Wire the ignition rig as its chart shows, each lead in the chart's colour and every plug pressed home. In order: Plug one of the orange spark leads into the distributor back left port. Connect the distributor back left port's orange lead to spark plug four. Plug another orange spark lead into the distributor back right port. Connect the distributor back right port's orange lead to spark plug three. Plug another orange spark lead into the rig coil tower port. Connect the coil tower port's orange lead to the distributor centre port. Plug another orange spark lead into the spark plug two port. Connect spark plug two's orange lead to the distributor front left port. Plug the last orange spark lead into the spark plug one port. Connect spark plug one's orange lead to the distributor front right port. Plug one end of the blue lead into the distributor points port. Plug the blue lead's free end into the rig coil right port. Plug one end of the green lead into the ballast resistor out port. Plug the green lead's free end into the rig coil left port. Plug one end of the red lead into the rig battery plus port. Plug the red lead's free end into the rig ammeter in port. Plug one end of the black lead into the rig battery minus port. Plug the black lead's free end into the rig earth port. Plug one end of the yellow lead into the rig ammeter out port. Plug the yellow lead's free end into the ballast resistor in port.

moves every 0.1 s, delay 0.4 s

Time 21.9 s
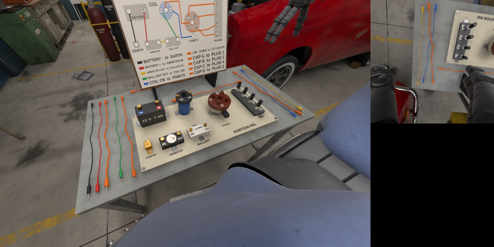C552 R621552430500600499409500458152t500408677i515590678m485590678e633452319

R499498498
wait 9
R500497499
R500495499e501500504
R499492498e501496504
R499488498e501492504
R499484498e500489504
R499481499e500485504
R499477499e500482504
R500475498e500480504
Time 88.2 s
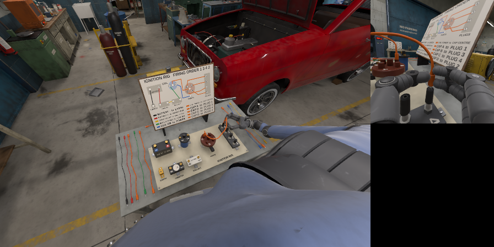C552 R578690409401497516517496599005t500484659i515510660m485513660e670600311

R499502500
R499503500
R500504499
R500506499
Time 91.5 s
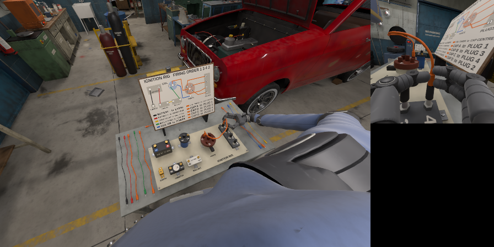C552 R577693409402497479480495598004t500484659i515510660m485513660e658602332

R496500498500485500500
R496499499500483500500
R496499499500482500500
R495499498500481500500e461512531
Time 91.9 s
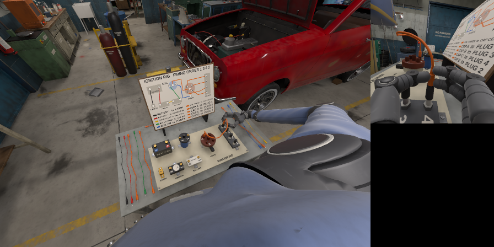C552 R578693408407498464465495593004t500484659i515510660m485513660e652600342

R496499498500484500500e465509528
R496499498500488500500e471506523
R496500497500490500500e471500524
R496500497500491500500e469493528
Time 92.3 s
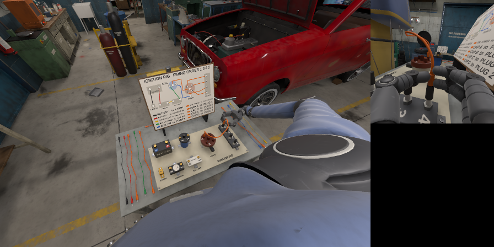C552 R578693408416498445445495584004t500484659i515510660m485512660e641602353

R495499498500493500500e468487530
R497499498500495500500e471489526
R497498498e479497516
R498498498501498500500
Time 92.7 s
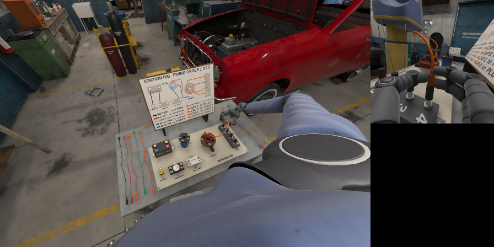C552 R578693408428498431431495572004t500484659i515510660m485512660e631600363

hold
hold
Ri500488492m500486493
Rt500508494i500496496m500494496
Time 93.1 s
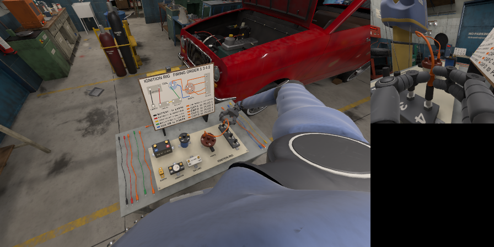C552 R578693408432498427427496568004t500484659i515510660m485512660e624593372

Rt500497498i500507499m500505499
Rt500491501i500513500m500511501
R498499498t500490502i500514501m500512501
Rt500491502i500508501m500508501
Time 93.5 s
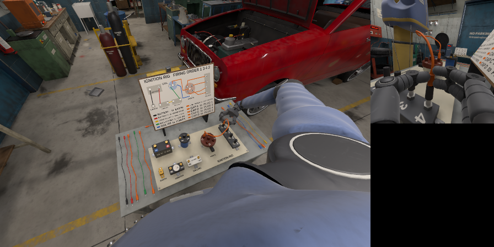C552 R578693408432498426426496568004t500484659i515510660m485512660e623593372

Rt500498499m500503500
hold
Rt500502499
hold
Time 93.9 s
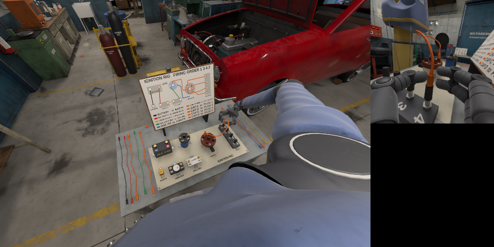C552 R578693408433498426426495567021t500477659i515520660m485521660e623593372

R499498498
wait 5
R501497500501502499500
R506495505502507498500
R513492511505513495500
R519489517509517491500
